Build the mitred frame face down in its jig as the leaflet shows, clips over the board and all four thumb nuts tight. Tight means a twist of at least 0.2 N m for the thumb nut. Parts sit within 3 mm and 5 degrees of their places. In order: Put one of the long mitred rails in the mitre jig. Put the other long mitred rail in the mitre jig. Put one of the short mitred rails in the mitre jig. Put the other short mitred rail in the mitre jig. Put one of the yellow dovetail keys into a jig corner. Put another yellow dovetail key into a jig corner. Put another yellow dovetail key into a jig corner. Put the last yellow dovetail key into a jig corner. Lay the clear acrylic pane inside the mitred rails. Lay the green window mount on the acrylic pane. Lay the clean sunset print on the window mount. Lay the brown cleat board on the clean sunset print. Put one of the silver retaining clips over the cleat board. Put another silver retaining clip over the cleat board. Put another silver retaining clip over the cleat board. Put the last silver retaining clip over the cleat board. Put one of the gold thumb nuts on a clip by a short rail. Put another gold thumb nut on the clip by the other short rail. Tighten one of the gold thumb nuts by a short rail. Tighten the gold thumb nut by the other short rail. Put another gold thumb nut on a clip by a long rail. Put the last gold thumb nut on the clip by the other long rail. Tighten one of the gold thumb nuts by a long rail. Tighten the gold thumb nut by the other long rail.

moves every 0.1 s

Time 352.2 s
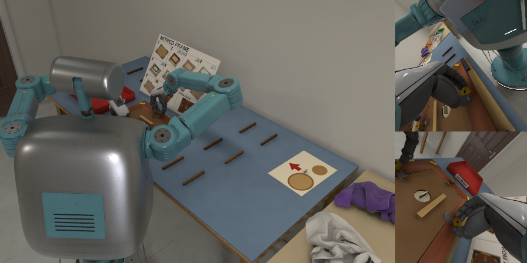C536 R460731612500600500422500562025t515526625i524567626m507566625e529671548 L423731578500600500422500562025t516475624i524436625m507434625e340685577

R501500500500458500500e498541513 L500500500500458500500i500499500
R501500500500455500500 L500500500500456500500t500500499
R500500500500454500500m500500501 L500500500500455500500t500499500i500498500m500499500e482461487
R499501500501457500500 L500500500500457499500t499498500
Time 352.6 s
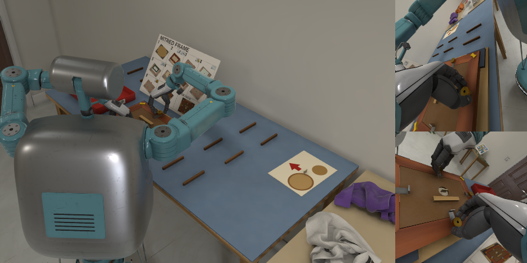C536 R460731612500600500400500505026t515526625i524568625m507567625e525684555 L423732578499600500400499504026t516475624i524434625m507433625e330674573

R499500500501460500500 L500499500500461499500i500498500
R500500500500462500500 L500500499499463500500
R500500500500461499500 L499501499499461500500
R500501500501459499500e461496522 L500500500500458500500e509516510
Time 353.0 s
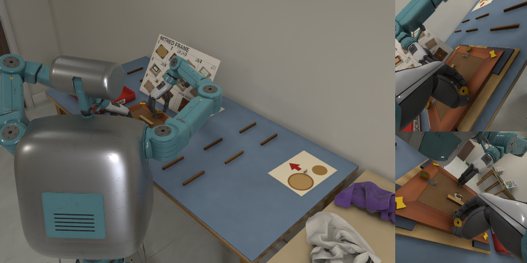C536 R460731612499600500413500450026t515526625i524568625m507567625e513687564 L423732578499600500413499451026t515474624i524433625m507433625e332660569

R500501500501455499500t501506500i500496500m500495500 L501499501501454500500t500496500i500505500m500504500
R500502501501450499500 L500501502500448499500t500495500
R500503500500454499500t500506500i500496500m500495500e452496516 L501501501501453500500i500506500m500505500
R499502500500473498500t500502499m500499499 L501501500501472500500t500498500i500501500m499500500
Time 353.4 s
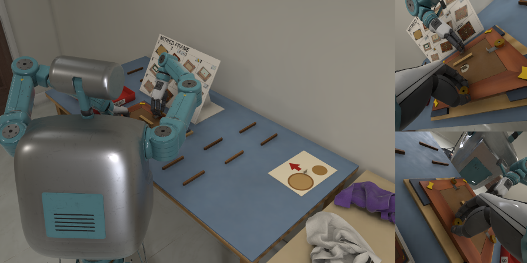C536 R460732612499600500460499409020t516528625i524563625m507563626e494685572 L423732578500600500460500408020t515472625i524438626m507436626e343665573

Rt499507498m499498499 Lt501494498i499501499m499502499
Rt499511497i499498499m499497498 Lt501491497i499502499m499503498
R500501500501500499500t499513496i499497499m499495498 Lt501493498m500503499
Lt501493499i500504499m500504499
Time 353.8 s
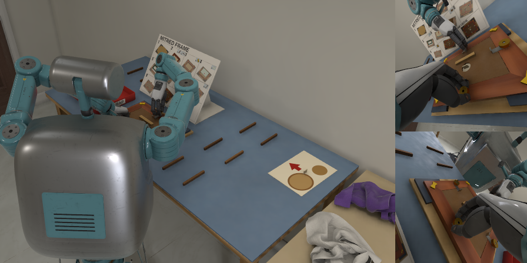C536 R460732612499600500463500407018t516530624i523562625m506563625e492685572 L423732578500600500463500407018t515470624i524438625m506436625e345664573

R500500500t499512497
hold
R500500500500510499500 L500500500500510500500t500493498i499502499
R500501501501531499500t498511497 L499501500499531500500e469506497
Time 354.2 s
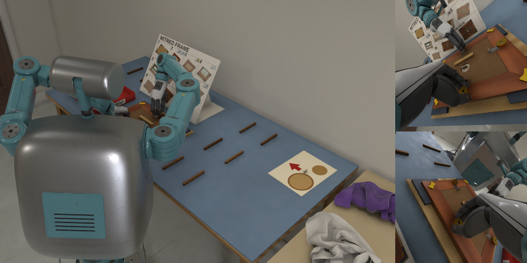C536 R460732612500600500453500411018t516530624i523562625m506563625e493685572 L423732578500600500453500412018t516471624i524439625m506437625e344665573

R499501501501547499500 L499501501499547500500
R499500501500549500500 L499501501500549500500t500491498i500504500e464506493
R500500501500546501500 L499501501500546499500t499490497i500505499m500504498e477501493
R500500501500543501500e540497477 L500500501500543499500
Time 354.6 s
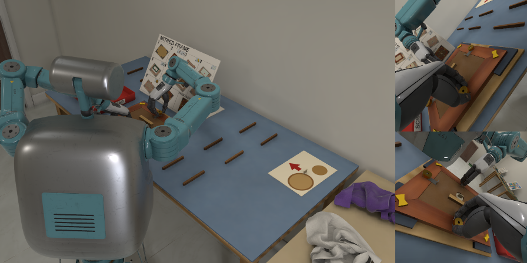C536 R460732612501600501408501460018t515531624i523562625m506564625e511686565 L423732578499600500408499460017t516470624i524439625m506437625e331667571

R500500501500540501500 L500500501500541499500
R500500501500540501500 L501500501500540499500i499504499e495537508
R500501501500543501500t500509497 L501500501499543499500e502555512
R500501501500546500500t500510497e525485475 L500501501499547500500e515553512
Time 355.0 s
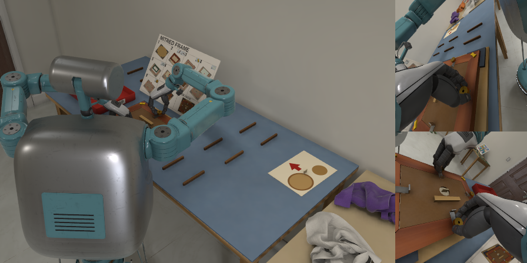C536 R460732612501600500402501519018t515530624i523562625m506564625e525683555 L423732578500600500402500518017t516470624i524439625m506437625e329679573

R501500501500546500500e518477478 L500501500499547499500
R501500501500544501500m500494498 L501500500499545499500
R501500501500542501500 L501500500499542500500
R501501501500541501500 L502500500500541500500
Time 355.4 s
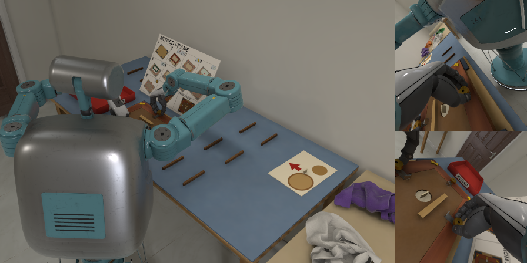C536 R459732612500600500432500573018t515531624i523563625m506564625e530675548 L423732578500600500431500572017t516470624i524439625m506437625e340690577

R501501501500540500500e497493501 L502500500500541500500e539500505
R501500501500538500500t500507498m500495498e496505506 L502500500500539500500t498493498i499503499m500503499e537493503
R502500501501525500500t500502500i500499500m500498500 L502499500500525500500t499498500i500501500m500501500
R502499501501508500500t500499500i500501500m500501500 L502499499500507500500t500501500i500499500m500499500
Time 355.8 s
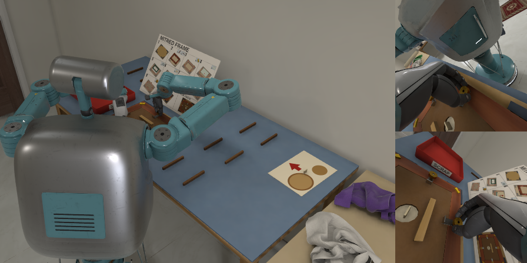C536 R459732612500600501468499595019t515530624i524563625m506565626e529674549 L423732579500600499467501595019t517471624i524438626m506436625e353690578

R502499501500485500500t500499500i500501500 L502499499500485500500t500501500i500499500m500499500
R501499501499467500500t499498500i500502500m500502500 L501498499500467500500t500501500i500498500m500498500e470497498
R501498501499458500500m500502500 L500498500500458500500t499501500i500498500m500497500
R500498500500456500500 L500499500500457500500i500498500m500498500
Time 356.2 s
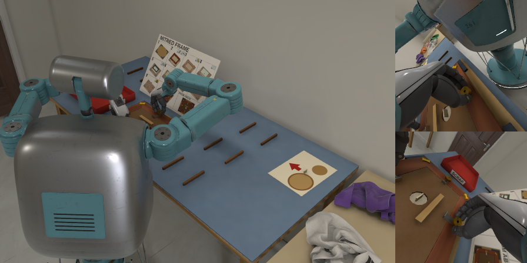C536 R460732612501600500429501571024t515528624i524566625m506567626e531676548 L423732579500600500429500570023t516473624i524436626m506434625e343688577

R500500500500456501500 L500500500500457500500e465488493
R500500501500455500500 L500500500500456500500t500500499
R500500501501453500500 L500500499499454500500e472470489
R499499500501454500500 L500500499499454499500
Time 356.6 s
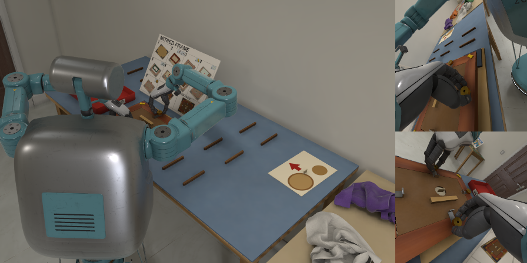C536 R460732612501600500401501513024t514528624i524566625m506568626e527683553 L423732579499600500401499513024t516473624i524435626m506434625e330681574

R500500499500457500500 L500499499500457499500i500498500
R500501500500460500500 L500500500500460500500t500500501
R500501501500459500500t500499500 L500500500499459501500e505488499
R500501500500455499500i500501500 L500500500500455500500e511510506
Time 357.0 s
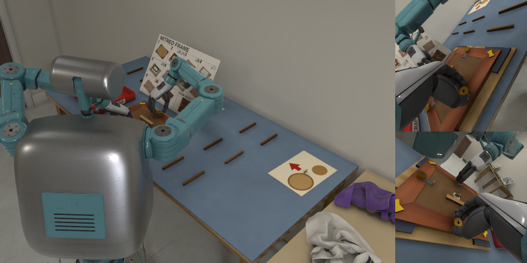C536 R460731612499600500411500455024t514528624i524566625m506568626e514687563 L423732578499600499410498455025t516474624i524433626m506434625e329670571

R499501500501451499500t501504500i500497500m500495500 L500500501501450499500t499497500i500505500m500503500
R499503500501447499500t501505500i500495500m500494500 L501501501501446499500t499494500i500506500m500504501
R500503500500451499500t501500500m500494500 L501502500501451500500m500499500
R500501500500471498500t500503499i500500499m500499499 L500501500501470500500t500499500i499502500m500500499
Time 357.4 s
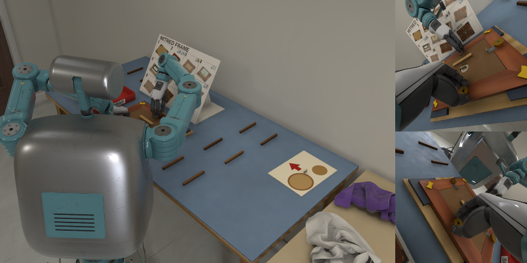C536 R460732612499600500459499409020t516527625i524562625m506562626e494687572 L423732578500600500459500409020t514471625i524437626m506434625e341672575

R500501500500490498500t499508498i500500499m500499498 Lt502495498i499502499m500502499
Rt499512497i499499499m500499498 Lt502491497i499504498m500505499
Rt499509498i500499500 Lt501492498m500503500
Rt499509498m500497499 Lm500503499
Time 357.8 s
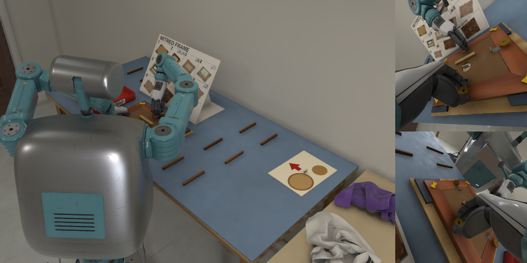C536 R460732612500600500463499407018t516529624i524562625m506563625e491687572 L423732578500600500463500407018t515470624i524438625m506436625e344671575

R499500501501516499500t499510497i500498499e516498496 L500500501499516500500
R499500501501538499500 L500501501499538500500
R499500501501550500500i499498500m500496499 L499500501500549500500t500491498
R499499501500550501500t500506498i499499500m500496499e551501478 L499500500500550500500t500490497i499504499m500503499e468502491
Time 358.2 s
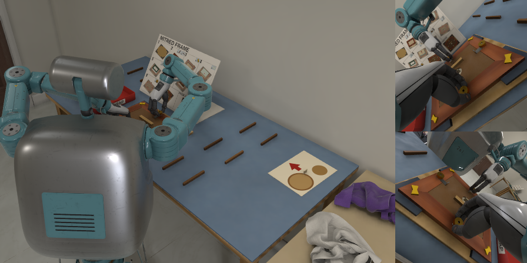C536 R460732612501600501421501438018t515531624i524562625m507564625e504687569 L423732578499600500422499438018t516470624i524438625m506437625e333674574

R500499501500547501500 L500501501500548499500t500489497i499505499m500504499
R500500501500545501500t499507499i500497500 L500500501499545499500
R500500501500543501500t500509498i500497499e535495475 L500500501499543499500
R500500501500545501500t500510498i500496499m499495499 L501500501500545499500e504534506
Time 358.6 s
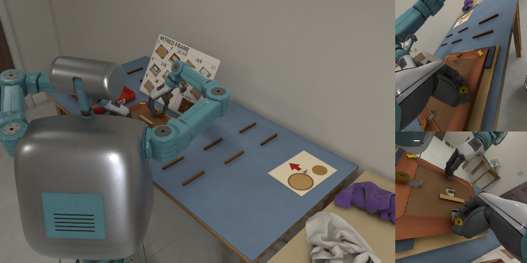C536 R460732612501600500400501498018t515530624i524562625m507564625e521686559 L423732578499600500400499496018t516470624i524438625m507437625e328677572

R500500501500548501500 L500500501500549499500
R500500502500549501500e522484477 L501501501499550499500
R501500502500546501500m500495498 L501500501499547499500
R501500501500543501500 L501500500499544499500
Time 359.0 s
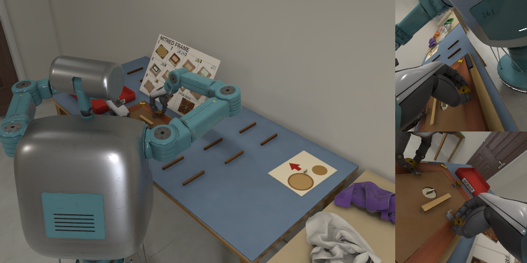C536 R459732612501600500420501560018t515530624i524562625m506564626e530680550 L423732579500600500420500560017t517470624i524438625m507437625e336690576

R501500501500542501500 L501500500500543500500
R501500501500542500500 L501500500500543500500e540499505
R500500501500540500500t500507498i499497499m500496498e494497506 L501500500500540500500t498493498i500504499m500503499
R501499501501526500500t500502500i500499500m500498500 L501499500500526500500t499498500i500501500m500501500
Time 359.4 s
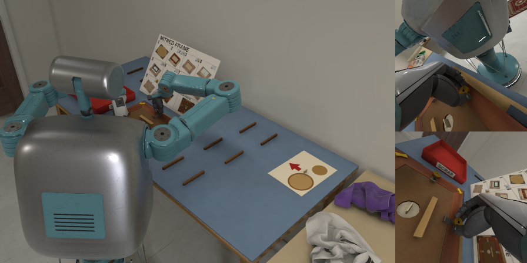C536 R459732612500600500465500594018t515530624i524562625m507564625e529675549 L423732579500600500464500593018t516470624i524438625m507437625e351691578

R501499501501508500500t500499500i500501500m500501500 L501499500500508500500t500501500i500499500m500499500
R501498501500485500500t500499500 L501498500500485500500t500501500i500498500
R501498501499467500500t500498500i500502500m500502500 L501498500500467500500t500502500i500498500m500498500e469497498
R500498500500458500500t500498500i500502500m500503500 L500499500500458500500i500498500m500497500
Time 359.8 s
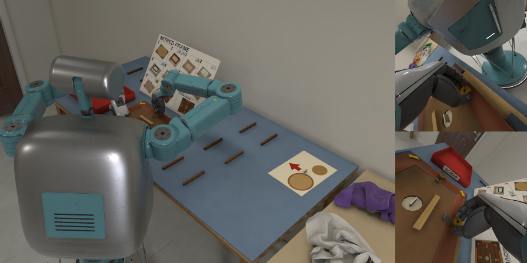C536 R460732612501600500441501581023t516528625i525565625m507566626e530677548 L423732579500600500441500581022t517473625i524435626m507435625e348690578

R499499500500456500500 L500499500500456500500t500501500m500498500
R500500501500456501500i500501500e495520509 L500500500500456500500e464489493
R500500501500455501500 L500500500500456500500
R500500500500453500500 L500500499500454500500e473474490
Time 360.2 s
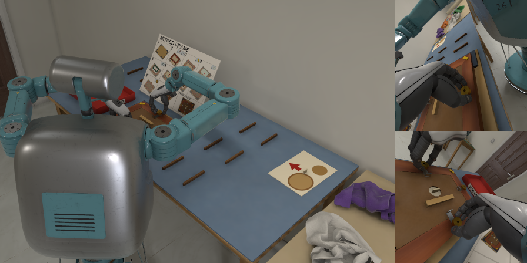C536 R460732612500600500405500530025t516527625i525566625m507568626e529684551 L423732579499600501404499529024t516473625i524435626m507433625e333686575

R499499500500454500500m500499500 L500499499500454499500i500498500e482467490
R499500500500456500500i499501500 L500499499499457499500t499500500
R500501500500458500500 L500500500499459499500
R500501500501457500500 L500501500500457500500e505493500
